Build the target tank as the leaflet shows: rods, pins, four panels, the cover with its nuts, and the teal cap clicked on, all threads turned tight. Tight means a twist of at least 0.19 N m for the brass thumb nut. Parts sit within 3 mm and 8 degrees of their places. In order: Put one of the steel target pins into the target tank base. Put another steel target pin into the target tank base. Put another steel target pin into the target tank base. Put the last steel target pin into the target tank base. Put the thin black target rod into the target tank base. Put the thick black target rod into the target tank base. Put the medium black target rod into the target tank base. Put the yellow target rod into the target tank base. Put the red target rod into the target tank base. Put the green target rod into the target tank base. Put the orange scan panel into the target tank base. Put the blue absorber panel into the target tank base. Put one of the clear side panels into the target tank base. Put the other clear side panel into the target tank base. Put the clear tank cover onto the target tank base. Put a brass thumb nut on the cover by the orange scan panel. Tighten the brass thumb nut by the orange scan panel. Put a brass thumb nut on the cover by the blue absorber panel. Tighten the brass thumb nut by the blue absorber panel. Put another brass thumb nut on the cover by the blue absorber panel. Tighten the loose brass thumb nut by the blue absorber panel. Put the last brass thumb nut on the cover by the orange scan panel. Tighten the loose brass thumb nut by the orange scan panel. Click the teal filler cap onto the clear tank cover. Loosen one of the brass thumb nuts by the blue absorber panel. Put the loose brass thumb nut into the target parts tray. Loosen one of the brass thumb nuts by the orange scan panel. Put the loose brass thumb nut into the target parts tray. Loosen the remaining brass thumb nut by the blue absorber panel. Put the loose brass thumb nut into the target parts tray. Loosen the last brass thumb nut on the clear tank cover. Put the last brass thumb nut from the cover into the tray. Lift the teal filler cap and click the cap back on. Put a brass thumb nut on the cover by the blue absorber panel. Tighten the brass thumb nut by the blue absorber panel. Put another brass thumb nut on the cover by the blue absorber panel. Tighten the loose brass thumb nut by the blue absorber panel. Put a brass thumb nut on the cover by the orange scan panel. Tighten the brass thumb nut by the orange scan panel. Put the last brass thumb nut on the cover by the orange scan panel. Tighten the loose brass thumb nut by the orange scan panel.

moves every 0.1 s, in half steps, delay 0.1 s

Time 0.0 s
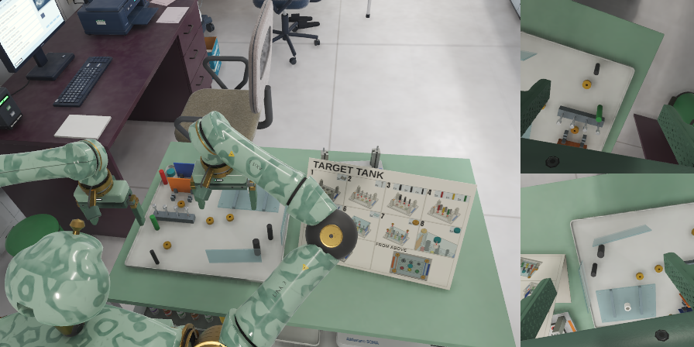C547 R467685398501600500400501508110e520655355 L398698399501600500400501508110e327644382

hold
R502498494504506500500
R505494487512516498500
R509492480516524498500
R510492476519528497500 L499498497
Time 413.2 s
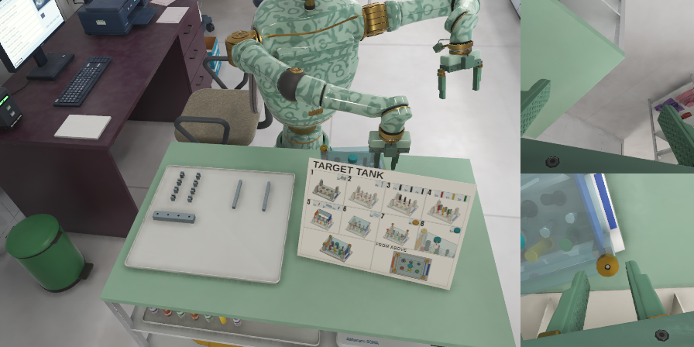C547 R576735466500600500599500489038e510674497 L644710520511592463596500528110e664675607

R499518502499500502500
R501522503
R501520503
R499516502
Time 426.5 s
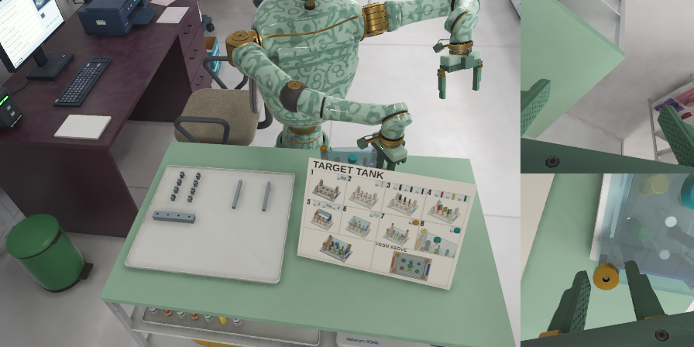C547 R576741467498600499471500596036e511684497 L644710520511592463596500528110e664675607

R498498499501610498500
R499498502500612500500e497482501
R499500502500612500500
R499498502500610500500
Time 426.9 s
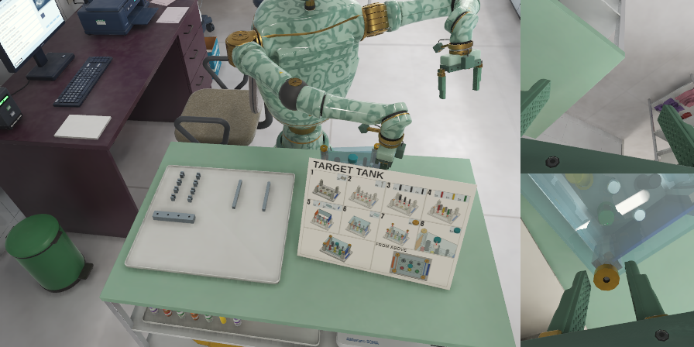C547 R576741466498600499552502586036e511681497 L644710520511592462596500528110e664675607

R499500502501610498500
R500498500501612498500
R500498500502608501500e506482507
R499498502502604501500
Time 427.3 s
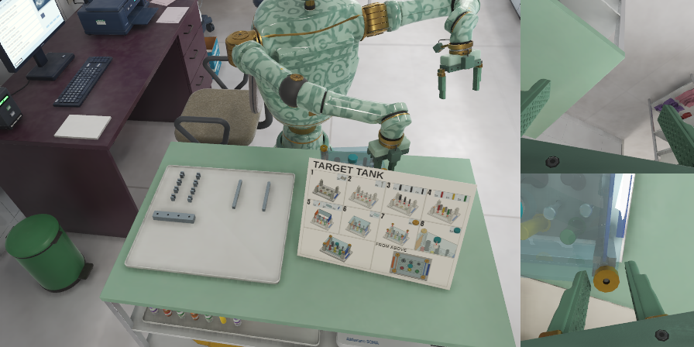C547 R576741466499600499598501519036e511679497 L644710520511592463596500528110e664675607

R499498502500596500500
R499500502500584500500
R500500500500566500500
R500498500500548500500
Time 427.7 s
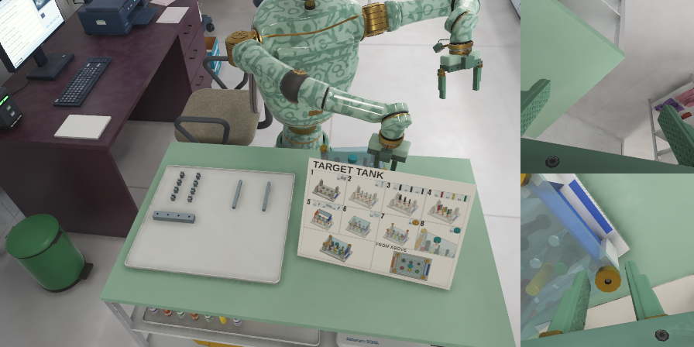C547 R576741466498600499587501450036e512676498 L644710520511592463596500528110e664675607

R498498499500528500500
R499498502500512500500
hold
hold
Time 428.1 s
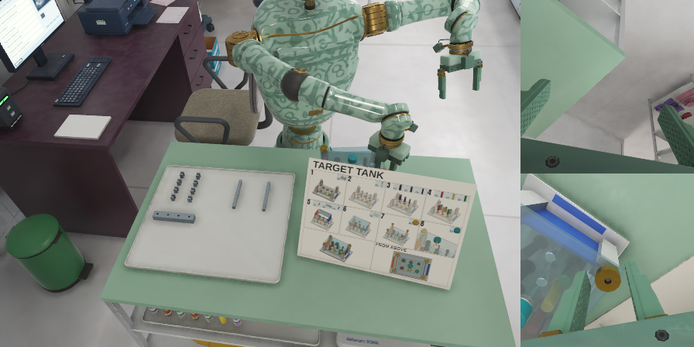C547 R576741466498600500572501430036e513675498 L644710520511592463596500528110e664675607

R500500500500498500464
hold
hold
hold
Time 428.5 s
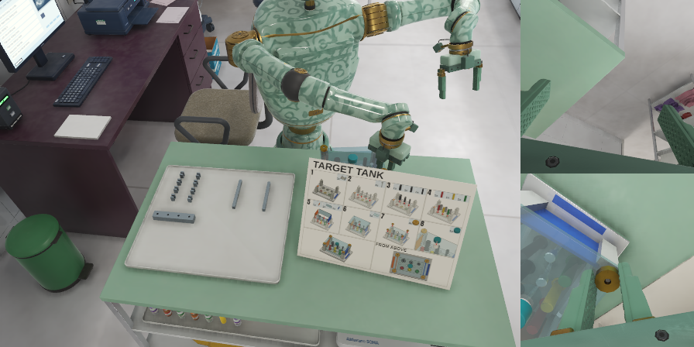C547 R576741466498600500572501431023e513675498 L644710520511592463596500528110e664675607

R497498501500476500500
R498498499500434500500
R496498498498404499500e493506495
R496498498499394497500
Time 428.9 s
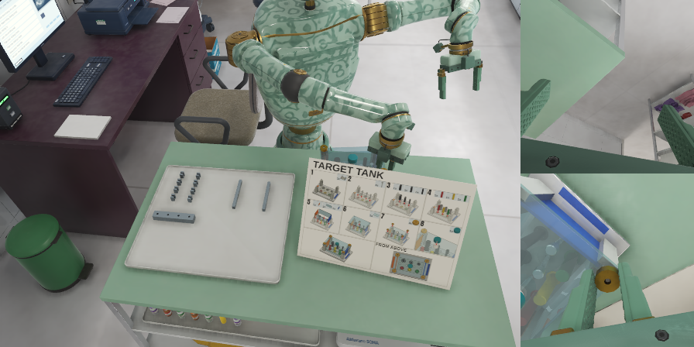C547 R576741466498600500586502449023e512676498 L644710520510592463596500528110e664675607

R498498499500394500500
R500498500500392500500
R500498500500392500500
R500498500500394500500
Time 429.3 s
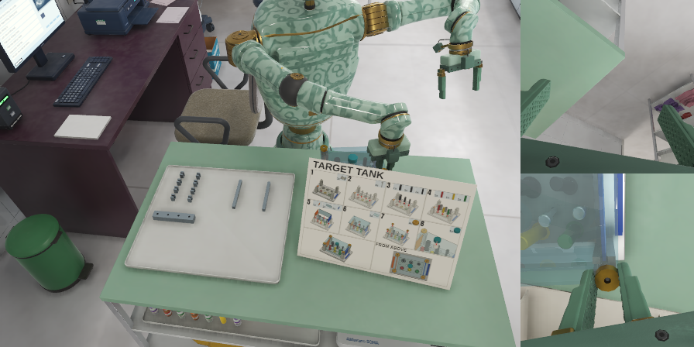C547 R576741466499600499596501527022e511679497 L644710520510592463596500528110e663675607

R500498500500394500500e500508500
R500498500498394499500
R500498500498392499500
R500498500500392500500
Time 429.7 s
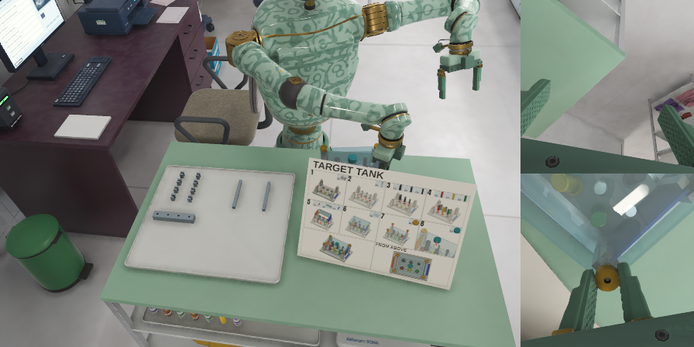C547 R576741466499600500548501588022e511681497 L644710520510592463596500528110e664675607

R502498501500392500500
R502498501498394499500
R501498503498394499500e501506498
R501498503500392500500
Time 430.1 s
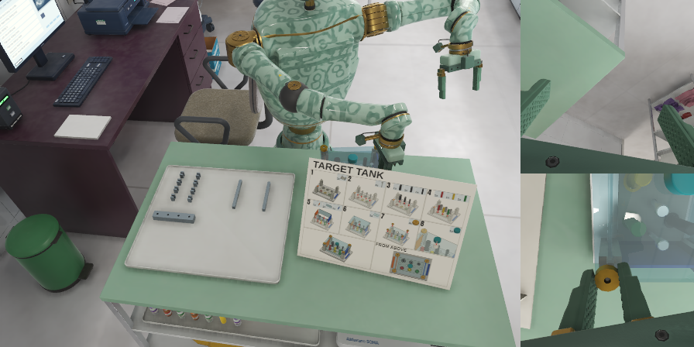C547 R576741466498600500470500595022e511685497 L644710520511592463596500528110e664675607

R501498503500392500500
R501498503500394500500
R501498503500394500500
R501498503500392500500
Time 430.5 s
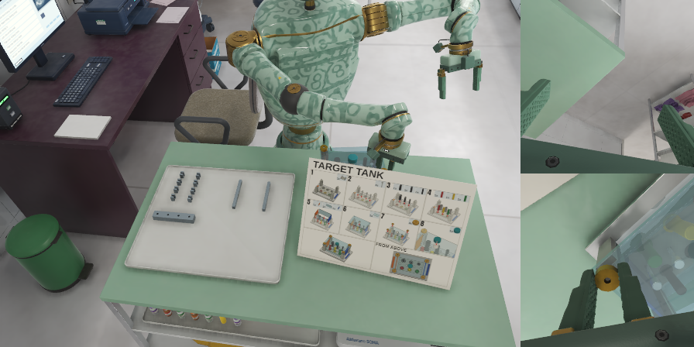C547 R576741466498600499410499544022e511687498 L644710520511592463596500528110e664675607

R500498504501392498500
R498498504500394500500e498504499
R498498504500392500500
R498498504500392500500
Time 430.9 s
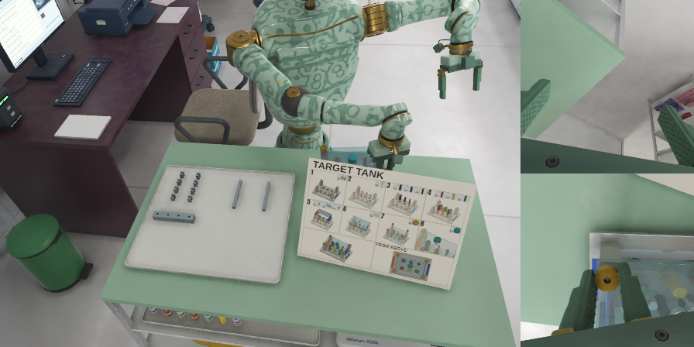C547 R576741466498600499406498466022e512689498 L644710520510592463596500528110e664675607

R498498504500398500500
R498498504500404500500
R498498504500418500500
R497498503500434500500
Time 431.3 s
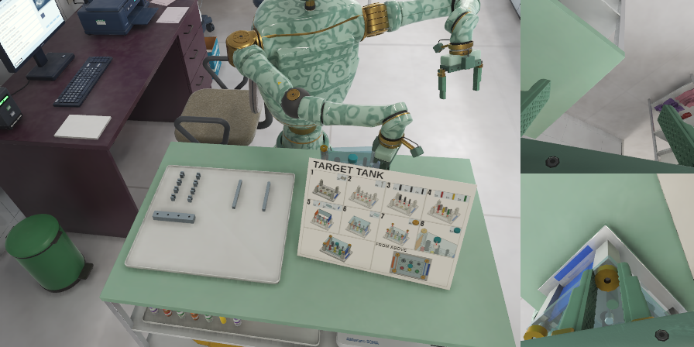C547 R576741466498600499455498411022e512691498 L644710520510592463596500528110e664675607

R497498501500454500500
hold
R497498501500496500500
hold
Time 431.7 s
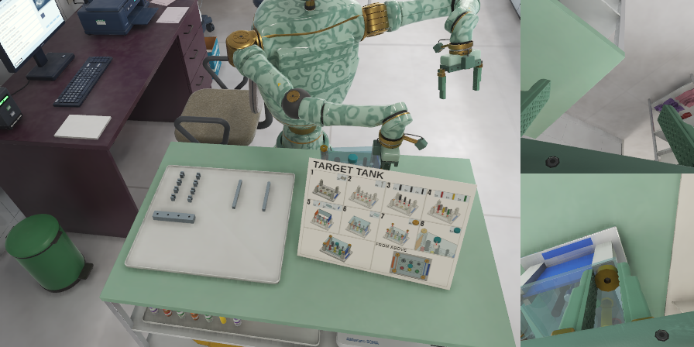C547 R576741466498600499488499401022e512692499 L644710520510592463596500528110e664675607

hold
R497498501500500500514
hold
hold
hold
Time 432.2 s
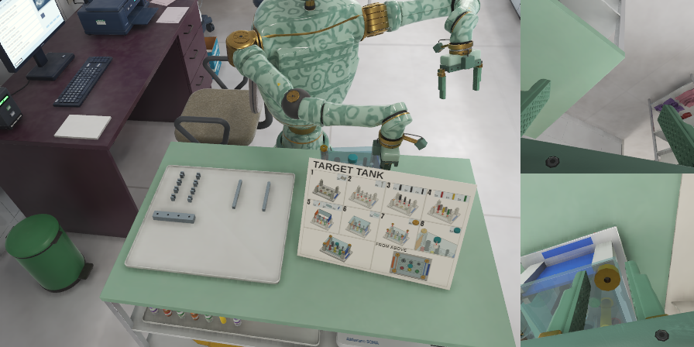C547 R576740466499600499489499401036e512692499 L644710520511592463596500528110e664675607

R499500502500526500500
R499500502500570500500e497488497
R499498502500600500500
R500498500500610500500
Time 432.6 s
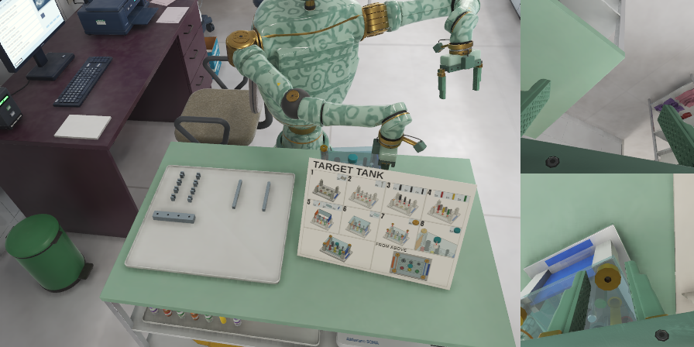C547 R576741466498600499466499406036e512691498 L644710520510592463596500528110e664675607

R500498500500612500500
R499498502500612500500
R499500502500610500500
R499498502500610500500
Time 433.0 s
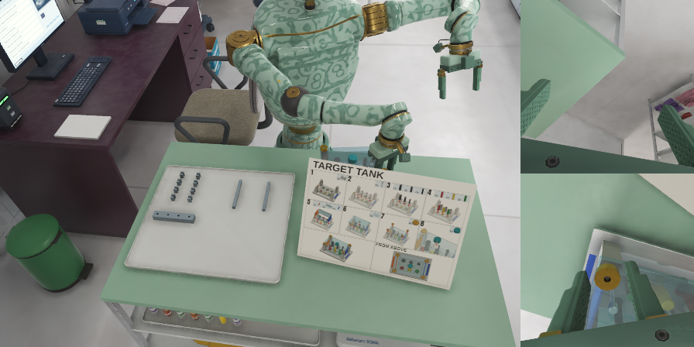C547 R576740466498600499407498462036e512689498 L644710520510592463596500528110e664675607

R499498502500612500500
R500498500500612500500e496486498
R500500500501612498500
R499498502503610499500
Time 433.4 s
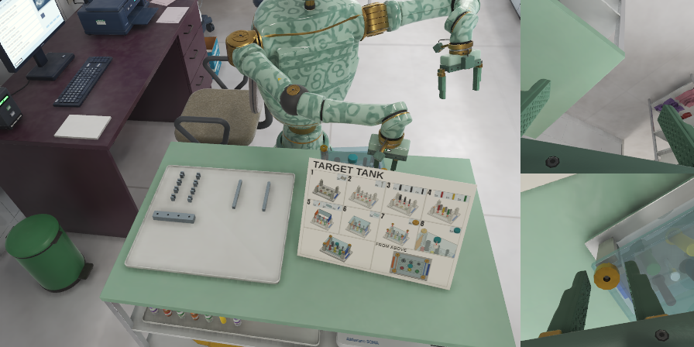C547 R576740466498600499410499543036e511687497 L644710520511592463596500528110e664675607

R499498502502612501500
R499498502500612500500e501482498
R499498502500610500500
R498498499500610500500
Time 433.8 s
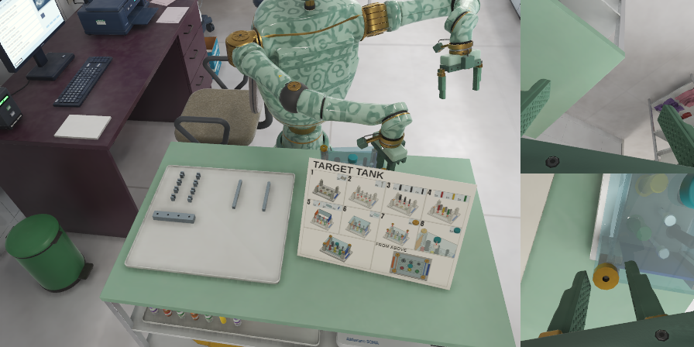C547 R576740467499600499471500596036e511684497 L644710520511592462596500528110e664675607

R500500500502610501500
R500498500500612500500
R499498502500612500500e498482499
R499500502501610498500
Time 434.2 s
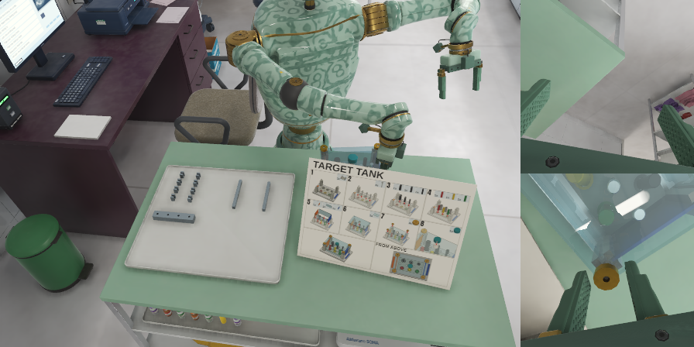C547 R576740466498600499551502586036e511682497 L644710520510592463596500528110e664675607

R499500502501610498500
R499498502500612500500
R499498502502610501500
R499498502500606500500e505482504
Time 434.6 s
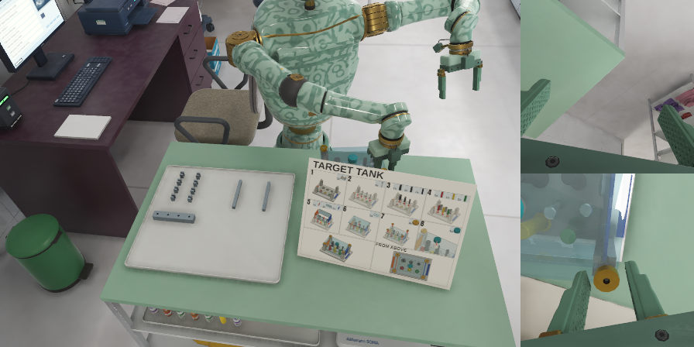C547 R576740466498600499598502520036e511678497 L644710520511592463596500528110e664675607

R500498500500596500500
R500498500500584500500
R499500502500566500500
R500500500500548500500
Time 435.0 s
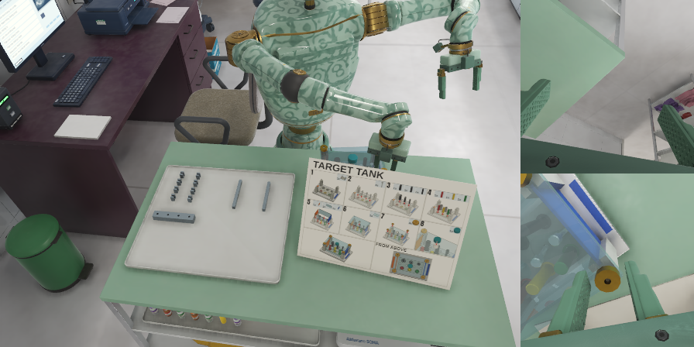C547 R576740466498600499587501450036e513676498 L644710520511592462596500528110e663675607

R500498500501528498500
R499498502500512500500
hold
hold
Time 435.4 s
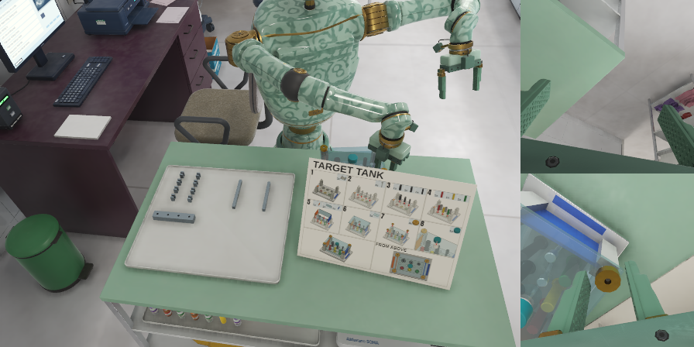C547 R576740466498600500572501430036e513675498 L644710520511592463596500528110e664675607

R498500499500498500464
hold
R497500501500500500500
hold
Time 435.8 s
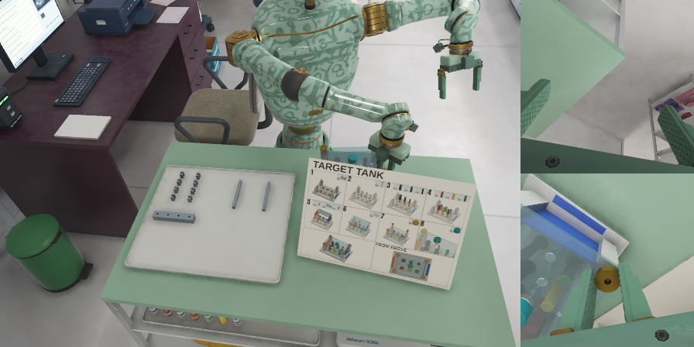C547 R576740466498600499572501431023e513675498 L644710520510592462596500528110e663675607

R497498501500476500500
R498498499500434500500
R496498498500402500500e494506498
R496498498500394500500
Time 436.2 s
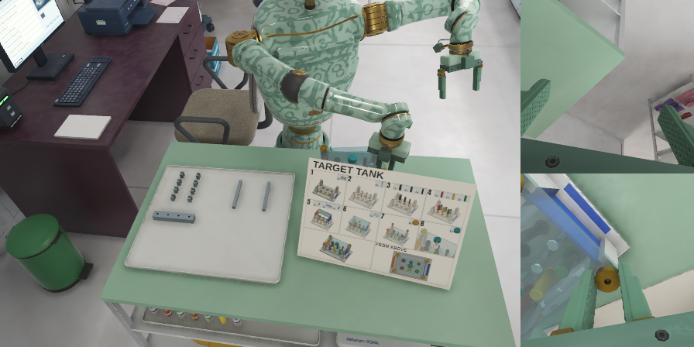C547 R576740466498600500590501457023e512676498 L644710520510592463596500528110e664675607

R498498499500392500500
R498498499500392500500
R500498500500392500500
R500498500498394499500
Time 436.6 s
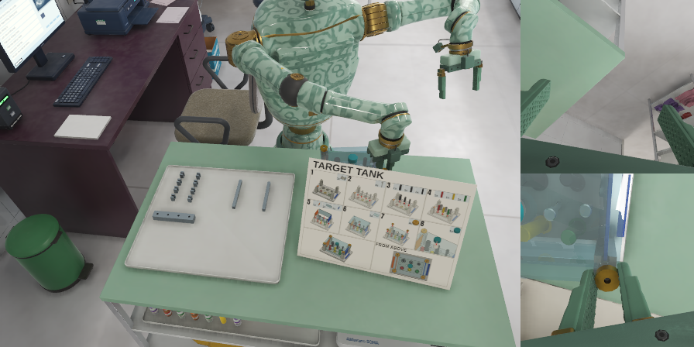C547 R576740466498600500593502536022e511679497 L644710520511592462596500528110e664675607

R500498500498394499500
R500498500500392500500e500508500
R500498500500392500500
R502498501500392500500
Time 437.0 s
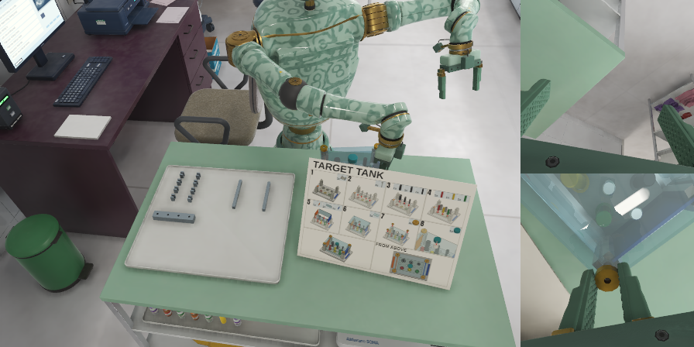C547 R576740466498600499539501592022e511682497 L644710520511592463596500528110e664675607

R502498501500392500500
R502498501500394500500
R501498503500392500500
R501498503501394498500e498506499
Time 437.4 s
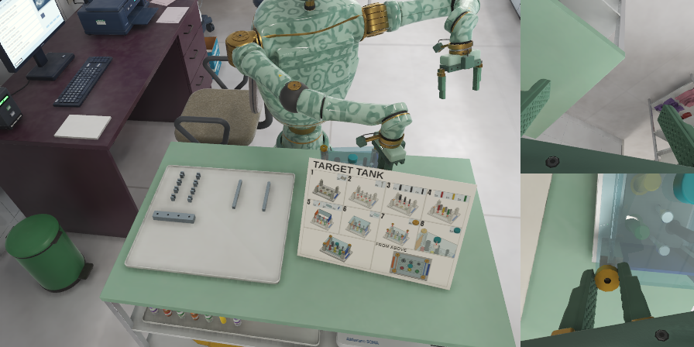C547 R576740466498600499461500592022e511685497 L644710520511592463596500528110e664675607

R501498503501392498500
R501498503498392499500
R501498503498392499500
R500498504500392500500
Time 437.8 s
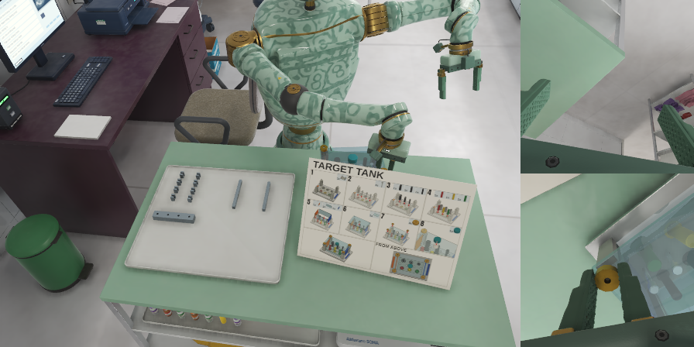C547 R576740466498600499406499535022e511687497 L644710520510592463596500528110e664675607

R500498504500392500500
R500498504500394500500
R498498504500392500500e502504501
R498498504500392500500
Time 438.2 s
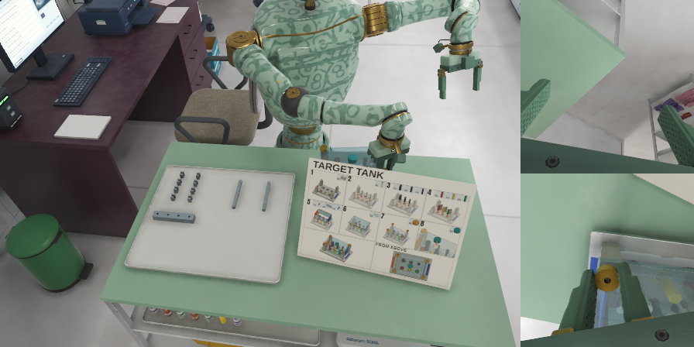C547 R576740466498600499409498458022e512689498 L644710520510592463596500528110e664675607

R498498504500396500500
R498498504500404500500
R498498504500418500500
R497498503500434500500
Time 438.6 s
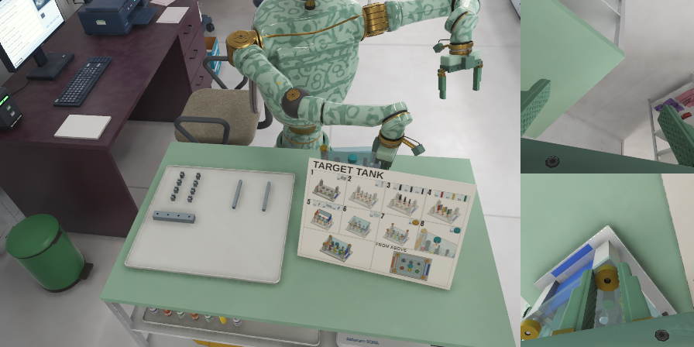C547 R576740466499600499462499407022e512691498 L644710520510592463596500528110e664675607

R497498503500456500500
R497498503500480500500
hold
hold
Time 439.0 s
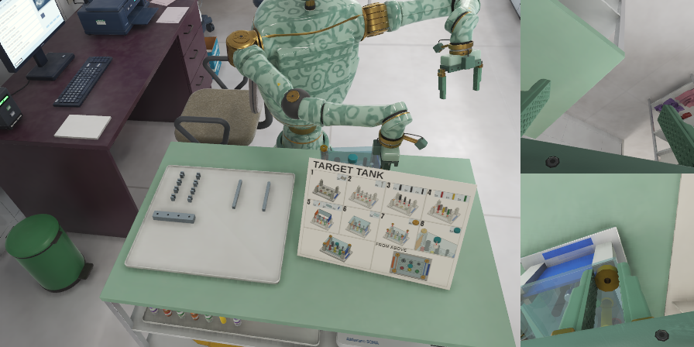C547 R576740466499600499488499401022e512692499 L644710520510592463596500528110e664675607

R497498501500500500514
hold
hold
hold
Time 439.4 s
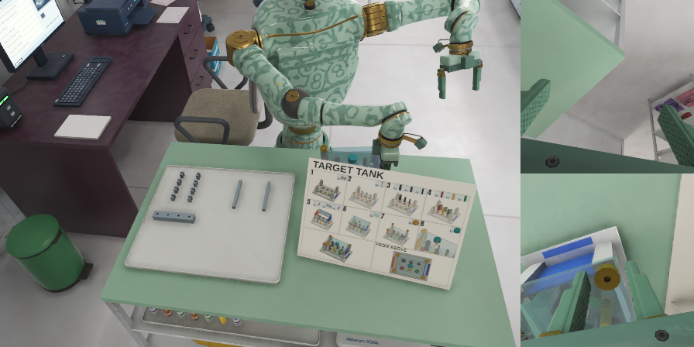C547 R576740466499600499489499401036e512692499 L644710520511592462596500528110e664675607

R499500502500508500500
R499500502500548500500
R499498502500588500500
R500498500500606500500e499484497
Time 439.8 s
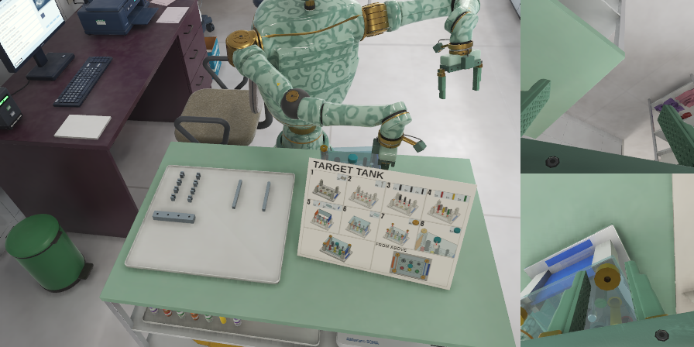C547 R576740466499600499465499406036e512692498 L644710520511592463596500528110e664675607

R500500500502610501500
R499498502502612501500
R499498502500612500500
R500498500500610500500
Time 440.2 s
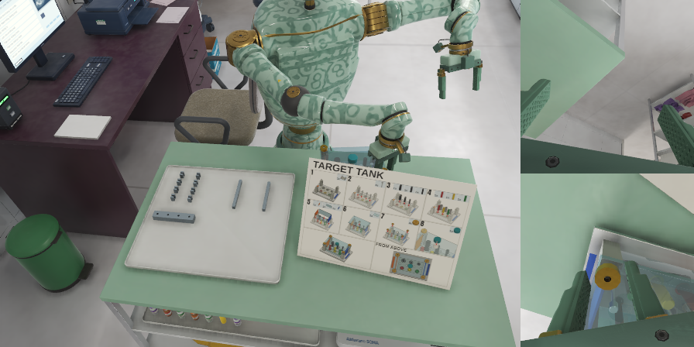C547 R576740466498600500408498462036e512689498 L644710520510592463596500528110e663675607

R499498502500612500500
R499498502500612500500
R499500502500610500500e497484497
R499500502500610500500
